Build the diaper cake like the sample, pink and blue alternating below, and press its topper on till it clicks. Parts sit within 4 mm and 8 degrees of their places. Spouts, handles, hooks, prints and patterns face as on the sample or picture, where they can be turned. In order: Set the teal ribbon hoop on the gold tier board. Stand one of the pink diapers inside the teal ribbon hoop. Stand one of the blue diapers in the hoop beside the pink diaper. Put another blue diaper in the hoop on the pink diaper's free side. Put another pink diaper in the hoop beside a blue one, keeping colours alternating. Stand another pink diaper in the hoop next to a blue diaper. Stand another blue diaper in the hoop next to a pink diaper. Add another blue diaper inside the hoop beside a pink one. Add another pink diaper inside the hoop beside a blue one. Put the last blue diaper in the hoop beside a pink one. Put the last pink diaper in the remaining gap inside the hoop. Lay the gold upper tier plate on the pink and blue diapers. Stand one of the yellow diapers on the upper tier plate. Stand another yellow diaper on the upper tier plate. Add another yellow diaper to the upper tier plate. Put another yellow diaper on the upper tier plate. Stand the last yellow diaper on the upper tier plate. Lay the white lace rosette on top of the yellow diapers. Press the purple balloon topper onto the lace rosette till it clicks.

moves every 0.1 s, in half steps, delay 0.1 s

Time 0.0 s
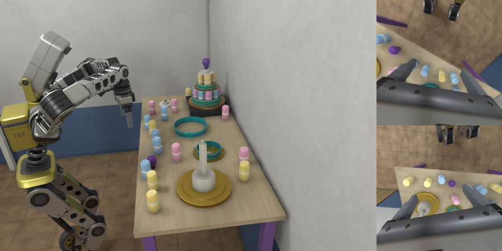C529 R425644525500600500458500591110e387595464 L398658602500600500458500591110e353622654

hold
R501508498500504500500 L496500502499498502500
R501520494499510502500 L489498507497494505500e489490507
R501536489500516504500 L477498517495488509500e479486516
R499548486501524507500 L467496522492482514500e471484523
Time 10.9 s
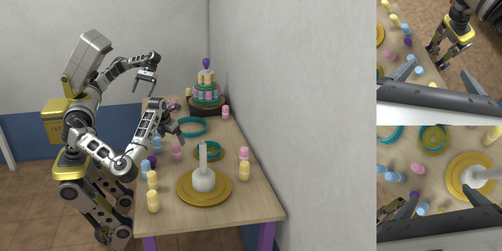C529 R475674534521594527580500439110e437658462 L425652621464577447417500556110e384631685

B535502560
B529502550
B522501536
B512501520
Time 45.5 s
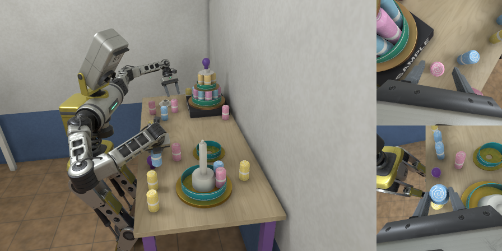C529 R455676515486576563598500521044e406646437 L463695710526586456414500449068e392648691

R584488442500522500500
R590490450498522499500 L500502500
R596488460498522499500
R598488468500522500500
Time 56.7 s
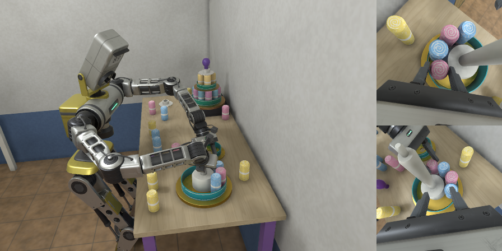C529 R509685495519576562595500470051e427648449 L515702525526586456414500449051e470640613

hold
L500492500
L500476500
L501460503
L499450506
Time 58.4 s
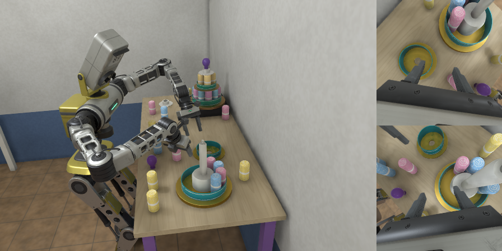C529 R482683521523588542588500452068e422642444 L495688572524590463416500446068e456627658

R478516600489514507500 L459504596505500503500
R481514599488514509500 L459502596505498503500
R481514599488514509500e571482586 L461502593505498503500
R481516599489514507500e565482597 L465502586e423520551
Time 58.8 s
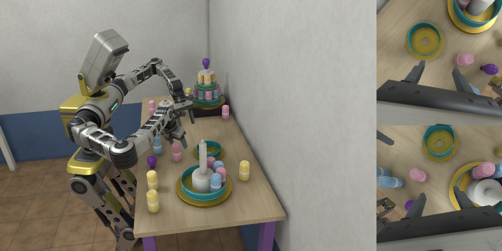C529 R477687543521593531583500444068e438640459 L486689593522591466416500445068e440631675

R482518593491512508500e555490598 L470502573502500504500e432514539
R485522583492512507500 L474502559502498504500
R488528562494510506500 L481502542503498502500
R494530535495506504500 L489500528
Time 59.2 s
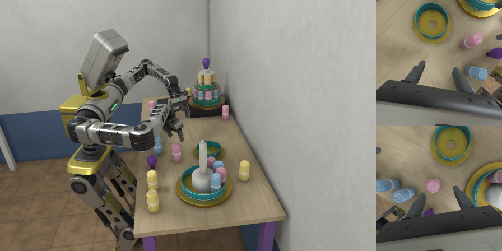C529 R473691563518596522577500436068e450637480 L479689610521592468417500444068e424635685

R497528514 L494500515
R498524503 L498500508
R500516500
hold
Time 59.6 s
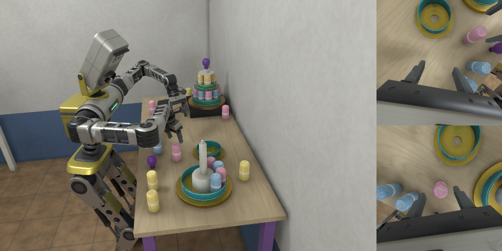C529 R472697568517597519575500434068e452640486 L477689614521593469417500444068e420637687

R500502500
hold
hold
hold
R500510500 L494500515502500501500
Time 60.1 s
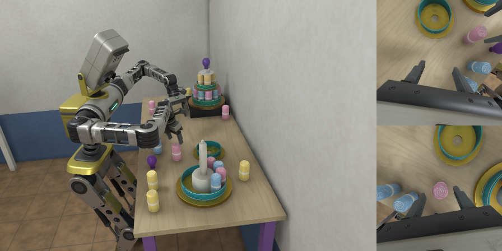C529 R472698568517597519575500434068e452640486 L477689614521593469417500444068e420637687

R500522500 L485502535
R500532500 L474502559502498501500
R500536500 L466500577502498504500
R500532500 L460500590504498505500
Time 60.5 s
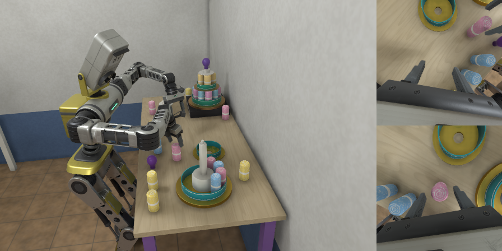C529 R472703568517597519575500434068e452643486 L473690624520593471418500443068e412640689

R500524500 L458502598
R499518502 L456502602505498503500e406544500
R500512500500500500474 L457502600505498503500e420542491
R500508500 L457502600505498503500e427536486
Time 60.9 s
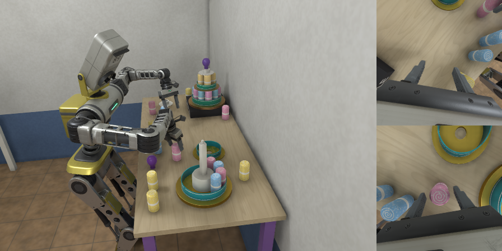C529 R472708568517597519575500434068e452646487 L464690645519595473418500442068e392649691

R500500500 L457502600505498503500e435528484
R500486500 L457504600504498505500
R501468498 L459506601504500505500
R502454485500500500496 L461510593505500503500e464510486
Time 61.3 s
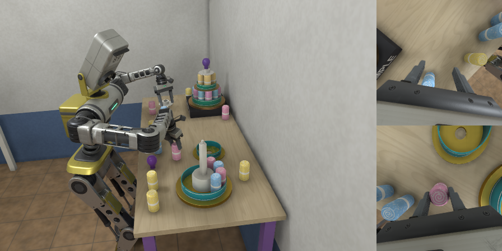C529 R472707568517597519575500434044e452646487 L454690667517596476419499441068e377656687

R505448471 L466514580505498503500e472510489
R510450446 L477520553e482506492
R512452422 L489526528e487504495
R516458408 L497526510e495502497
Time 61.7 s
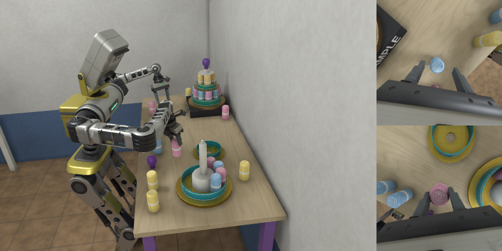C529 R474696559517597519575500434044e450640480 L448694682515596478419499441068e370658685

R516464403 L499522502502500501500
R516468403 L500512500
R516470403 L500504500
R518470404
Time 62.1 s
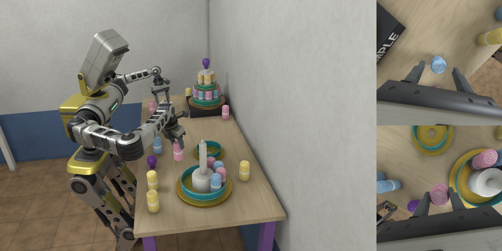C529 R477688538517597520575500434044e441637463 L448698683515597479419500441068e369658684

R522468404
R526468405
R530468407
R537468411
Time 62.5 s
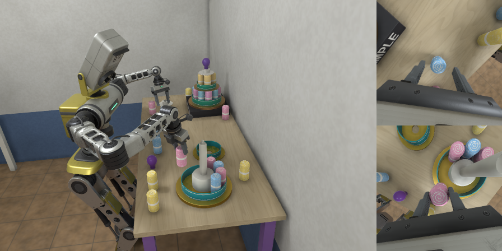C529 R482681516517597520575500434044e430636451 L448698683515597479419500441068e369658684

R546468415e480488486
R560468426e501484503
R572472437
R576480451
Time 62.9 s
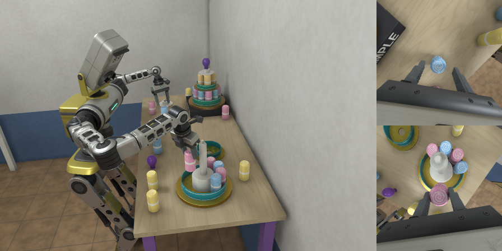C529 R494674499517597520575500434044e425633447 L448698683515597479419500441068e369658684

R572490463
R552504477
R530518487
R514524496
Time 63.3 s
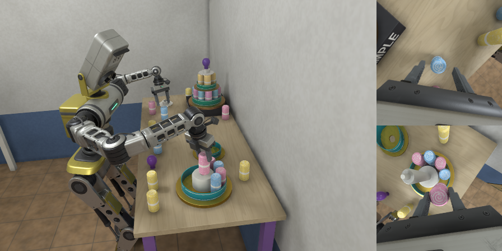C529 R507673491517597519575500434044e432633453 L448698683515597479419500441068e369658684

R504520500
R499512502
hold
hold
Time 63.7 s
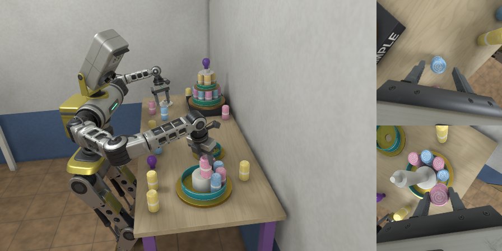C529 R508676491517597519575500434044e433634454 L448698683515597479419500441068e369658684

hold
R502510501
R502520501
R500526500
R498530499
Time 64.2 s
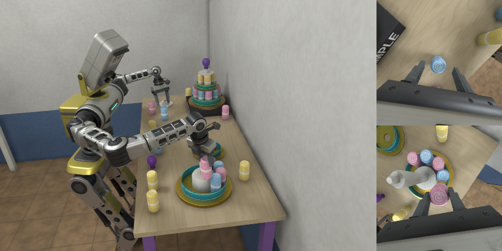C529 R508678491517597519575500434044e433635453 L448698683515597479419500441068e369658684

R499542502
R500550500
R500554500
R500554500
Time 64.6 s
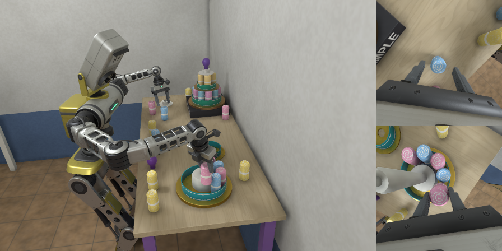C529 R508687491517597519575500434044e432639453 L448698683515597479419500441068e369658684

R500552500
R500548500
R500538500
R500528500
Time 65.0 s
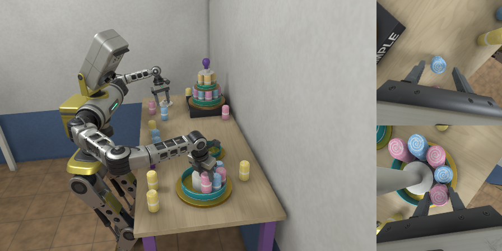C529 R508699491517597519575500434044e432644453 L448698683515597479419500441068e369658684

R500520500
R500514500
hold
hold
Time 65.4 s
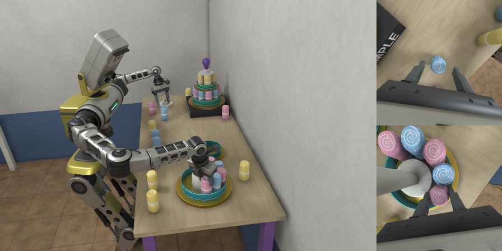C529 R508704491517597519575500434044e432646453 L448698683515597479419500441068e369658684

hold
R500500500500500500510 L500512500
R500498500500500500507 L500524500
R500484500 L500532500500498500500
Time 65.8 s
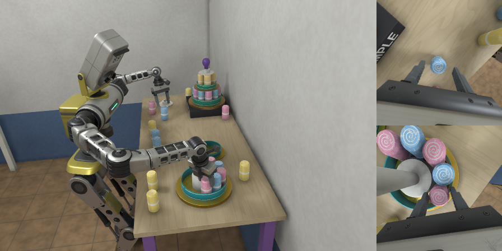C529 R508704491517597519575500434054e432646453 L448700683515597479419500441068e369658684

R500466500 L500534500
R498454496 L500530500
R491450492 L500526500
R471454479e473474475 L500520500e499508497
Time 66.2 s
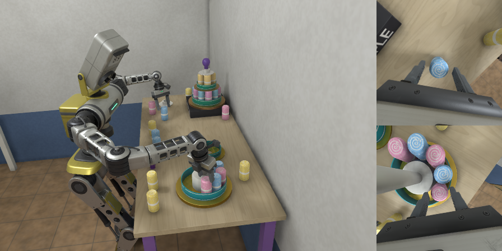C529 R507696491517597519575500434051e432644452 L448707683515597479420499440068e368658684

R452460463 L500512500502500501474
R436470450 L500506500
R429480446 L500500500
R437488453 L500484500
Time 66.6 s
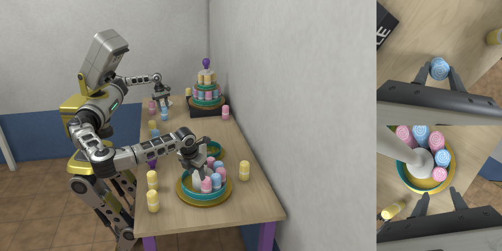C529 R496688482517597519575500434051e422640445 L448709683515597480420499440044e368659684

R452492463 L501468498
R468496475 L505456487500500500496
R481498485 L512452470498498499500e511502504
R492500493 L523458444500496500500
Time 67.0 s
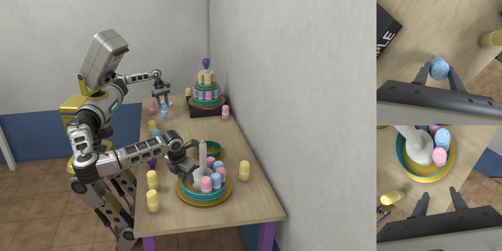C529 R486686475517597519575500434051e411640438 L448701681515597480420500440044e369658684

R498500499 L529464420500494500500
L532472408500494500500
L534478404498494499500e550484517
L536482403498494499500e562486517
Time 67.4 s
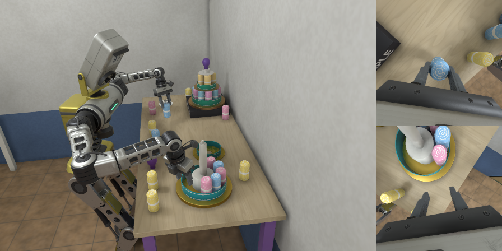C529 R486686474517597519575500434051e409640438 L455694663516597481423500437044e375656687

L536482403
L536482403500494500500
L535482402
L535482402498494499500
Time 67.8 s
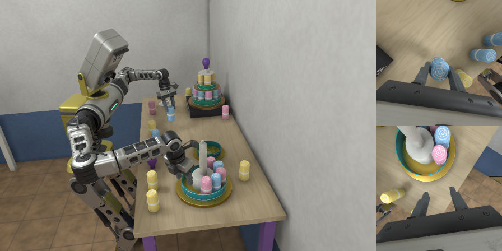C529 R486686474517597519575500434051e410640438 L463690642517597482425500433044e391650691

L535482402498494499500
L535482402498494499500
L536482403498494499500
L536482403500494500500e608446455
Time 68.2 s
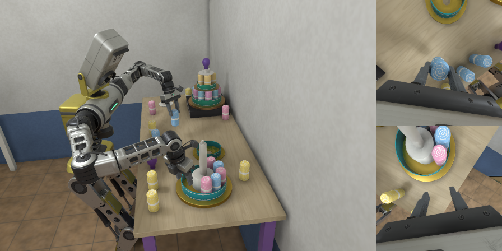C529 R486686474517597519575500434051e410640438 L470686620518597482428500430044e415639689

L535482402500494500500e603444444
L535480402498494499500e595452434
L535480402498494499500e587458428
L536482403498494499500e578460420
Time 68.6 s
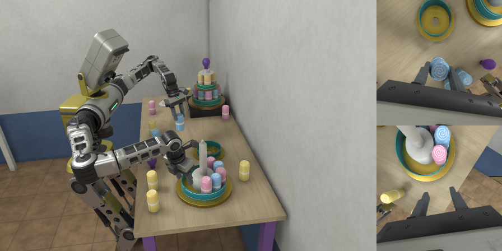C529 R486686474517597519575500434051e410640438 L478682598518597483431500427044e438627676

L536482403500494500500
L535482402500496500500
L535482402498496499500
L535482402498494499500
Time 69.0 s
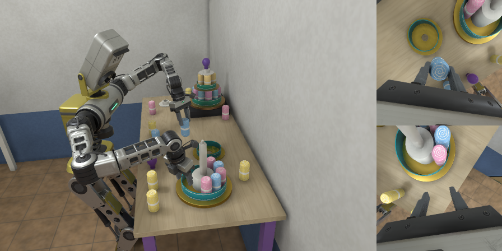C529 R486686474517597519575500434051e410640438 L486678577519597484434500424044e454620657

L535482402500494500500
L536482403498494499500
L535482405498494499500e523488403
L535482405501496498500e516490399
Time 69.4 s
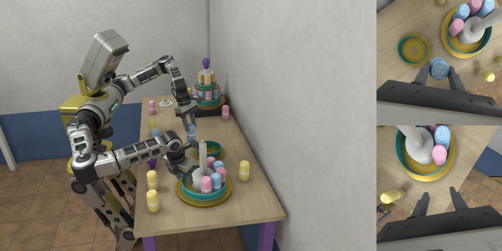C529 R486686474517597519575500434051e410640438 L494675555519597484438499421044e463617636

L535484405501496498500e510498398
L532490410498494499500
L529496420
L522508446499498497500
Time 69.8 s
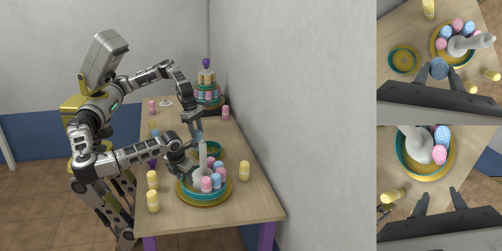C529 R486686474517597519575500434051e410640438 L501672534520597485441499419044e466616613

L512518470501498498500
L509520489
L504520498
hold
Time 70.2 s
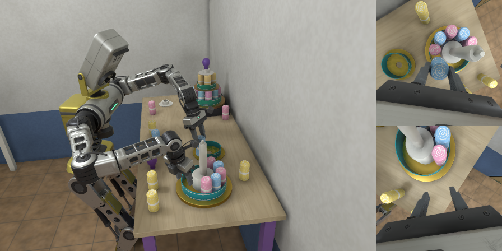C529 R486686474517597519575500434051e410640438 L504675528521597486442500418044e465619603

L499504502
hold
hold
hold
L500508500
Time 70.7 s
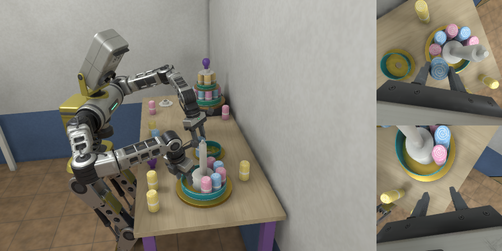C529 R486686474517597519575500434051e410640438 L503676528521597485442500418044e466620603

L500518500
L500526500
L499530502
L499540502
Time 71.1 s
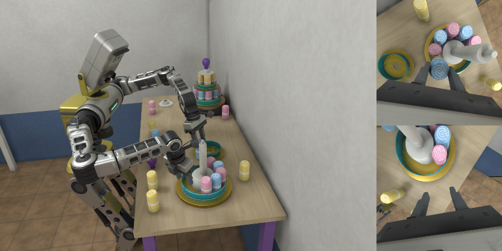C529 R486686474517597519575500434051e410640438 L503681528521597485442500418044e466622603

L500548500
L500554500
L500554500
L500552500
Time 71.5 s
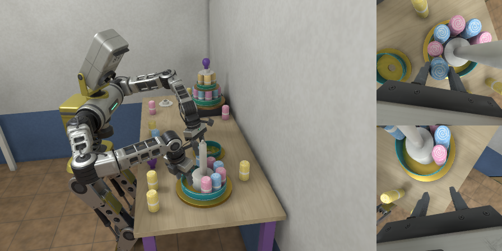C529 R486686474517597519575500434051e410640438 L503692528521597486442500418044e467626603

L500546500
L500536500
L500526500
L500518500
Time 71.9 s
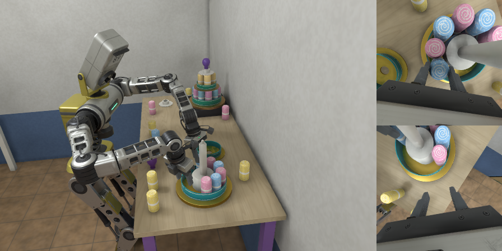C529 R486686474517597519575500434051e410640438 L503701528521597486442500418044e468632603

L500514500
hold
hold
hold
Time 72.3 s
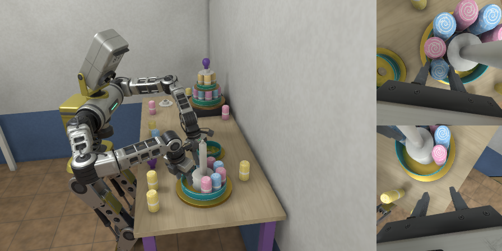C529 R486686474517597519575500434051e410640438 L503703528521597485442500418044e468633602

L500500500500500500510
L500500500500500500507
hold
hold
R498500508500500500517 L500490500
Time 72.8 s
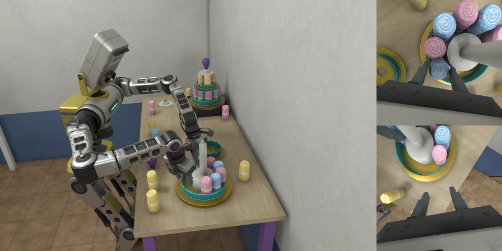C529 R486686474517597519575500434051e410640438 L503703528521597485442500418051e468633602

R492500523500498500500 L500474500
R483502546500494500500 L499460502
R475502569500492500500 L499450506498500499500
R469502583500492500500 L493452524498504499517
